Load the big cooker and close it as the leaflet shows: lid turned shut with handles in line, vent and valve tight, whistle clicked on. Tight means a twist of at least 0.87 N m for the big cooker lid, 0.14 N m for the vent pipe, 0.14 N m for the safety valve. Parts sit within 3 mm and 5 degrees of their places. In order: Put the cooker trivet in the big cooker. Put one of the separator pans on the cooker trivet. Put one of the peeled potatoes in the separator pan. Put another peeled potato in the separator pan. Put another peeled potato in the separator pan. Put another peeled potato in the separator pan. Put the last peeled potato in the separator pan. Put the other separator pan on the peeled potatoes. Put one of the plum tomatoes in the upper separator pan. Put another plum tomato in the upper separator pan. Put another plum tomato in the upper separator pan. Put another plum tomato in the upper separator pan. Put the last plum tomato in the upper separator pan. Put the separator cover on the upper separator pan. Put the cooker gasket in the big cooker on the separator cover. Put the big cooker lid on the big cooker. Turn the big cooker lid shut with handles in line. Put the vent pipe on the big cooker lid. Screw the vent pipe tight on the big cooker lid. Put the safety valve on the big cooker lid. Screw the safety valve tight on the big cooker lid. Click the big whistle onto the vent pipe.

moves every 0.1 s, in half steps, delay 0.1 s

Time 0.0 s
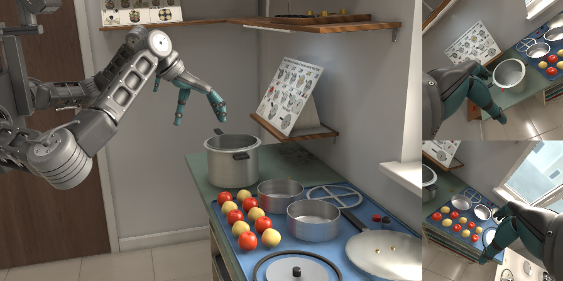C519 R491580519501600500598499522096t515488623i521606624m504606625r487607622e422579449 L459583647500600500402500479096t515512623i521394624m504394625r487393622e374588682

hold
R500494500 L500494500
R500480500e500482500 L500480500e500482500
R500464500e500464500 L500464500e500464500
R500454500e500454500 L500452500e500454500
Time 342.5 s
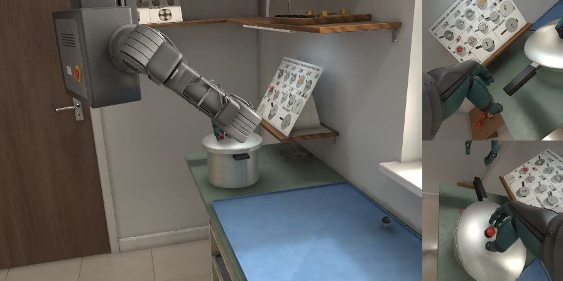C519 R505630646501600500546499589053t512513624i525582625m507580625r490541561e518588535 L492621713500600500400500496060t515491624i521416625m504416625r488415622e380558705

hold
hold
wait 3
R500494500
R500472500
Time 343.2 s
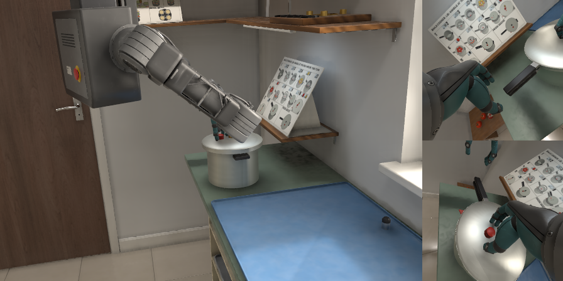C519 R505630646501600501546499589053t515513624i524582625m507581625r490540565e518588535 L492621713500600500400500496060t515491624i521416625m504416625r488415622e380558705

R502448496500502500500
R515430482502506499500
R532428463501510497500
R551458444502514496500
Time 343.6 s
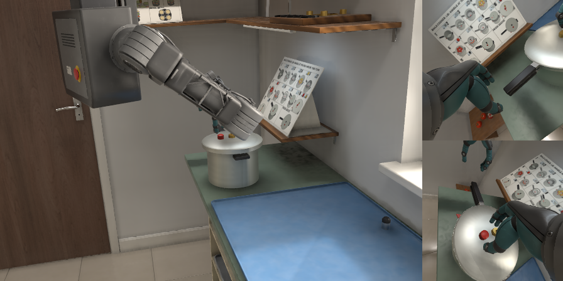C519 R507618643502600501549498587053t515513624i524582625m506581625r490540566e521584533 L492620713500600500400500496060t515491624i521416625m504416625r488415622e380558705

R564496430504518495500e517486424
R569522422502518496500
R569532422502518495500
R568534425503518494500
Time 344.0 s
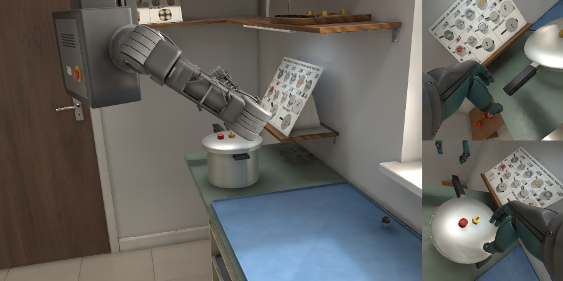C519 R521618628505600503560494580053t515513624i524582625m506581625r490540566e523582515 L492621713500600500400500496060t515491624i521416625m504416625r488415622e380558705

R567536423504518495500
R569536422504518495500
R570536424503518494500e491476427
R568534425503518494500
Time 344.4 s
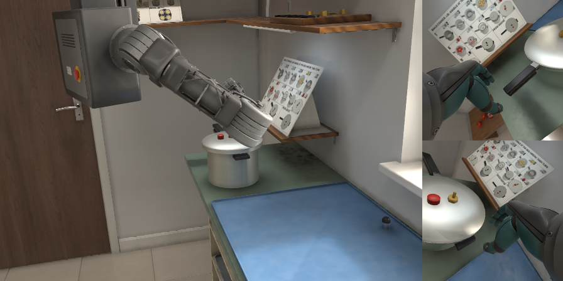C519 R536626611510599505570490571053t515513624i524582625m506581625r490540566e521579497 L492621713500600500400500496060t515491624i521416625m504416625r488415622e380558705

R570534424504520495500
R568536425502520496500
R568534425502518495500
R570534424503518494500
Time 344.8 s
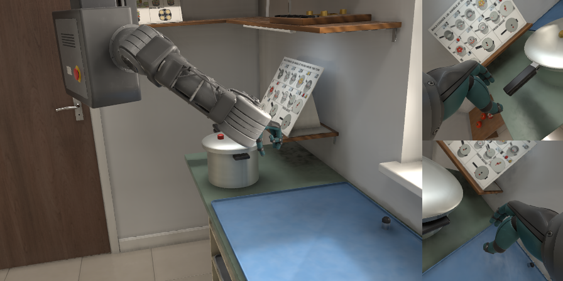C519 R551633595514599506578485560053t515513624i524582625m506581625r490540566e518574485 L492621713500600500400500496060t515491624i521416625m504416625r488415622e380558705

R569534422504518495500
R568534425504518495500e490478466
R568534425503518494500e491480473
R568534425503518494500e489486476
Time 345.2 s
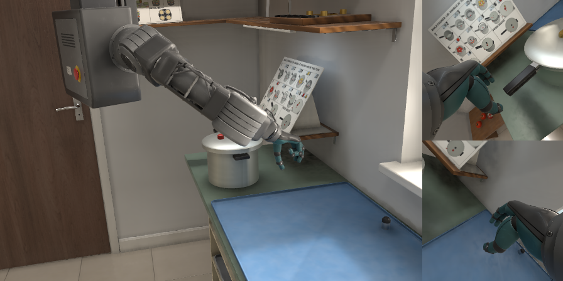C519 R564640581518598506584481550053t515513624i524582625m506581625r490540566e515571479 L492621713500600500400500496060t515491624i521416625m504416625r488415622e380558705

R568536425504518495500e489492481
R570534424504518495500e492494486
R570534424503520494500e492498491
R568534425503520494500
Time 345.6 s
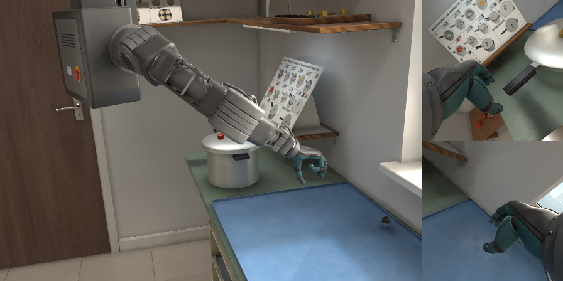C519 R581648562523597507590476536053t515513624i524582625m506581625r490540566e513568474 L492621713500600500400500496060t515491624i521416625m504416625r488415622e380558705

R566536426503518494500
R568534425503518494500
R569534427504518495500
R572532432504518495500
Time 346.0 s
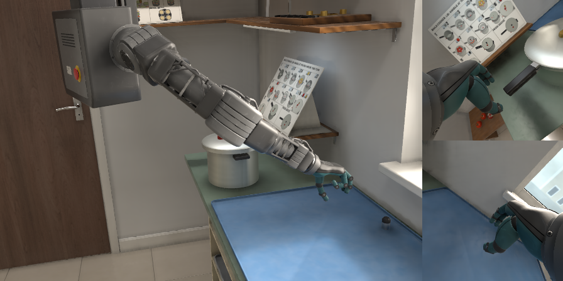C519 R596656546528596505593472523053t515513624i524582625m506581625r490540566e512571475 L492621713500600500400500496060t515491624i521416625m504416625r488415622e380558705

R573532438502516495500
R579528457502512495500
R581526477501508497500e524528558
R573518495501504497500e527520560
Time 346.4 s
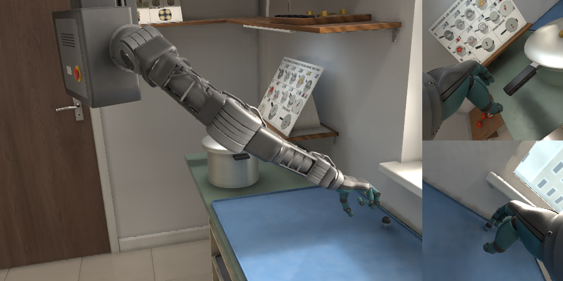C519 R612663535531595504594469512053t515513624i524582625m506581625r490540566e514577483 L492621713500600500400500496060t515491624i521416625m504416625r488415622e380558705

R556510505
R528506505
hold
hold
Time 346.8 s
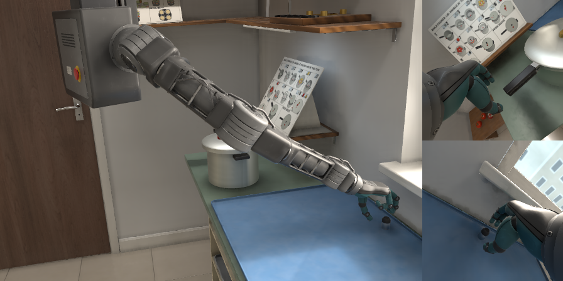C519 R622665535531595504594468512053t515513624i524582625m506581625r490540566e517579490 L492620713500600500400500496060t515491624i521416625m504416625r488415622e380558705

R500498500
R504500502t500506500i500495500m500495500
R513512507
R520526511499502503500i500495500m500495500
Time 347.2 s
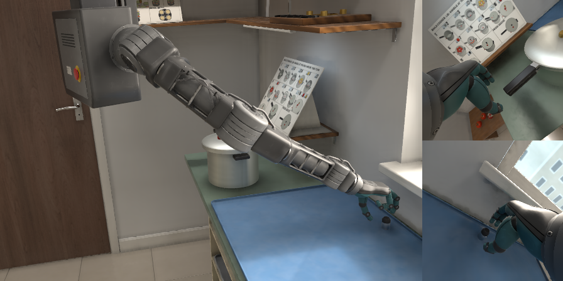C519 R623665535532595504594468512048t515516624i524579625m506578625r490540566e518580492 L492621713500600500400500496060t515491624i521416625m504416625r488415622e380558705

R520536511499500510500t500504500i500495500m500495500
R520536507499500514500i500495500m500495500
R515526503498500513500t500503500i500495500m500495500
R510514501499500510500t500503500i500495500m500495500
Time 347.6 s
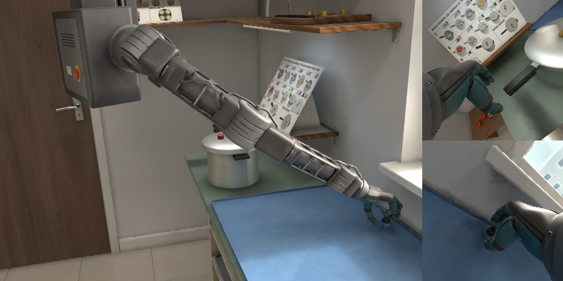C519 R627673537524597504596475511037t515520624i524573625m506572625r490540566e522581506 L492621713500600500400500496060t515491624i521416625m504416625r488415622e380558705

Rt500503500i500495500m500495500
Rt500503500i500495500m500495500
R500500500t500504500i500495500m500495500
Ri500495500m500495500
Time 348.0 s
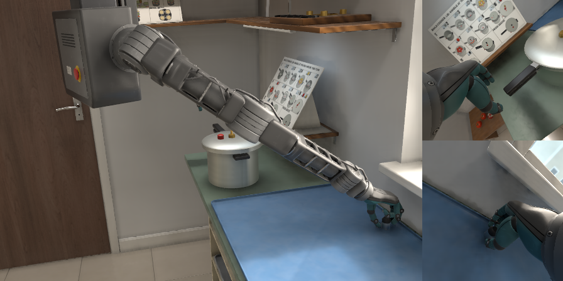C519 R627674537521598503597479512027t515524624i524566625m506566625r490540566e524580508 L492621713500600500400500496060t515491624i521416625m504416625r488415622e380558705

Rt500504500i500495500m500498500
Rt500504500i500495500m500501500
Rt500504500i500495500
Rt500503499i499498499m500497499
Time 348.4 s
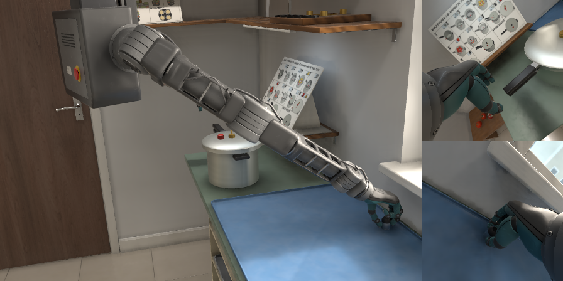C519 R628674537521598503597479512021t515527624i524562626m506564625r490540566e524580509 L492621713500600500400500496060t515491624i521416625m504416625r488415622e380558705

Rt501509498i498495498m500493498r500501498
R497496499t502516496i498493497m499491497r500500497
R492492498t502516495i499492497r500500497
R474488494t501512497i499494498m500494498r500500497
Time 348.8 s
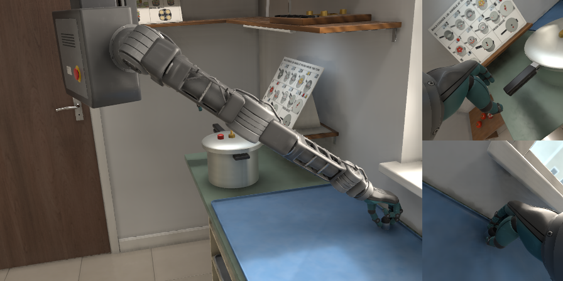C519 R627673537521598503597479512018t515529624i524560625m506562625r490540563e523579506 L492621713500600500400500496060t515491624i521416625m504416625r488415622e380558705

R457486492r500500497
R435478502500498500500t501512497r500500497
R422472521500494500500t501514496i499493498m499493498r500501497
R421464547501492502500t502516495m499492497r500501497e486472439
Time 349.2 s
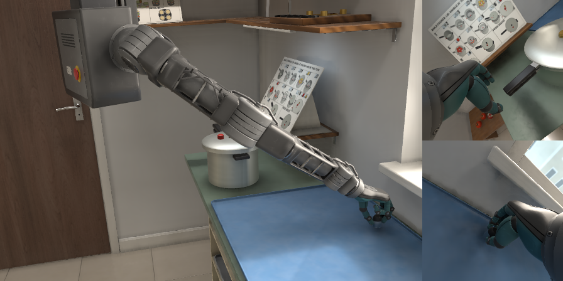C519 R616669537522598503597478513018t515528624i524560625m507562625r490540559e518577488 L492621713500600500400500496060t515491624i521416625m504416625r488415622e380558705

R428462568501488502500t502517495i499492498e495474464
R432460580500486500500r500501498e499482478
R431462581499486503500
R431460578499488503500
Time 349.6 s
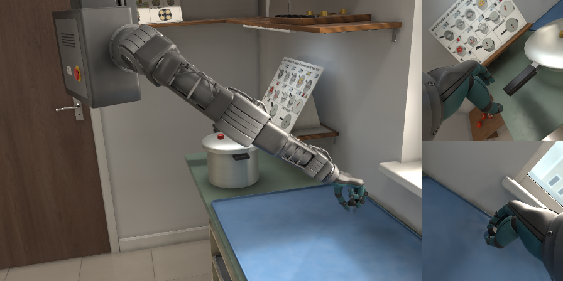C519 R601661551521598505595478521017t515529624i524560625m506562625r490542556e517572482 L492621713500600500400500496060t515491624i521416625m504416625r488415622e380558705

R432458580501488502500
R432460580500486500500
R432460580500486500500
R434458579500486500500e507500512
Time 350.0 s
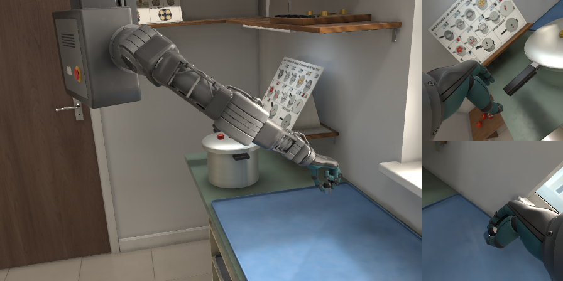C519 R586652568521598506593478530017t515529624i524560625m506562625r490542556e517572482 L492621713500600500400500496060t515491624i521416625m504416625r488415622e380558705

R432458580501488502500e510502517
R432460580501488502500e510508522
R431460578500486500500e509512527
R433458577500486500500e509514532
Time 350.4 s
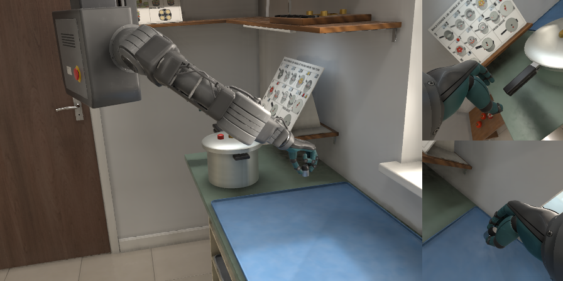C519 R571643585520598509590479538017t515529624i524560625m506562625r490542556e519574487 L492621713500600500400500496060t515491624i521416625m504416625r488415622e380558705

R434458579500488500500e510516538
R432460580501488502500e510518542
R432458580500486500500e509520548
R433460577500486500500e509520552
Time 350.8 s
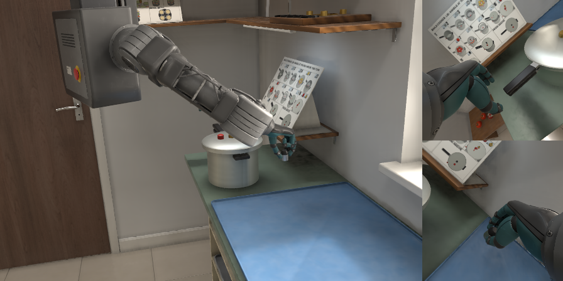C519 R556634602519598511586478547017t515529624i524560625m506562625r490542556e521578496 L492621713500600500400500496060t515491624i521416625m504416625r488415622e380558705

R432460580500486500500e510518559
R432460580500488500500e507518565
R432462580500488500500e505518570
R431468581501486502500e501518575
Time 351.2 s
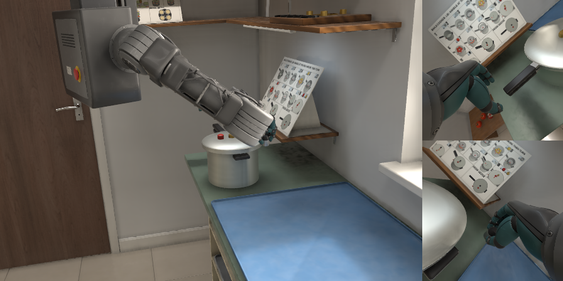C519 R544626617518598512581478554017t515529624i524560625m506562625r490542556e522581506 L492620713500600500400500496060t515491624i521416625m504416625r488415622e380558705

R431474581500486500500e498516577
R431478581500488500500e493514582
R432482580500488500500e491512581
R444486564500490500500t501516495i498492497r500501500e489510566
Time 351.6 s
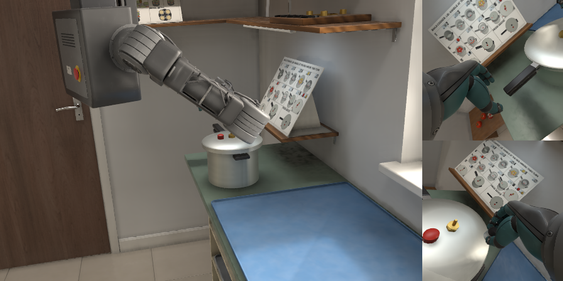C519 R527620637516598514575478562017t515529624i524560625m506562625r490542556e521585527 L492621713500600500400500496060t515491624i521416625m504416625r488415622e380558705

R461488545500494500500e492506546
R481494522500496500500
R493498508
hold
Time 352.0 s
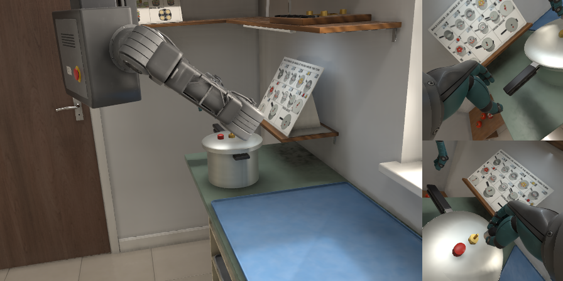C519 R519618645516598514572478566017t515529624i524560625m506562625r490543556e520586534 L492621713500600500400500496060t515491624i521416625m504416625r488415622e380558705

hold
R489504513495500503500
R478506526490500503500
R480508525490500503500
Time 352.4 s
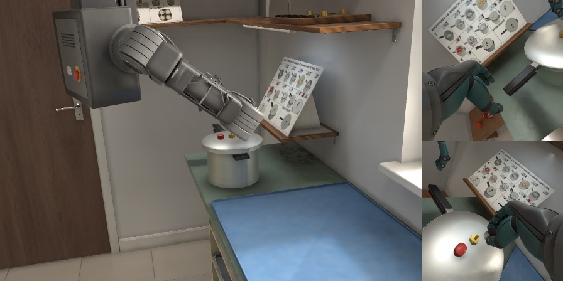C519 R518618647515598512573481566017t514529624i524560625m506562625r490543556e519586538 L492621713500600500400500496060t515491624i521416625m504416625r488415622e380558705

R488514511
R497518502498500501500
R498520501
R500522500
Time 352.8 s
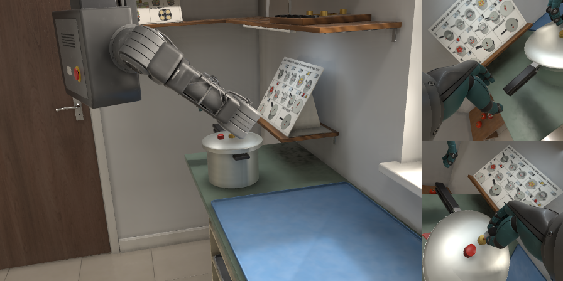C519 R516621649514599508573484567017t514529624i524560625m506562625r490543556e518587540 L492621713500600500400500496060t515491624i521416625m504416625r488415622e380558705

R500522500
R500514500
hold
R500500500
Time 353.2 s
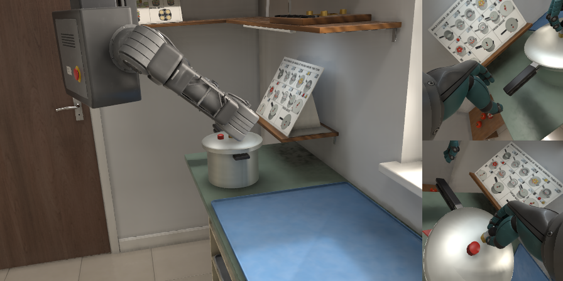C519 R515625649513599509573484567017t514529624i524560625m506562625r490543556e517588540 L492621713500600500400500496060t515491624i521416625m504416625r488415622e380558705

hold
Rt501520494i499491497m500490496
R500504500t503528489i498487495m500486494
R500508500t503530489i498486495
R500510500t504531488i497486495m499485493
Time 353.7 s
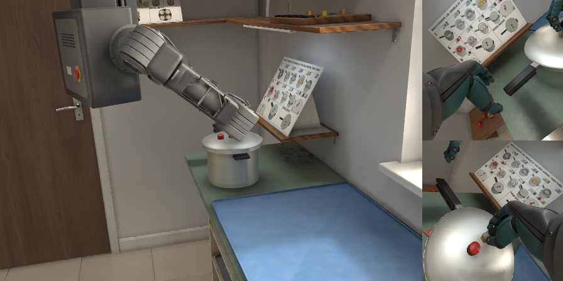C519 R515626649514599509573484567016t514529624i524559625m507561625r490543556e517588540 L492621713500600500400500496060t515491624i521416625m504416625r488415622e380558705

R500512500
hold
hold
R502506499
R502504499e505494502
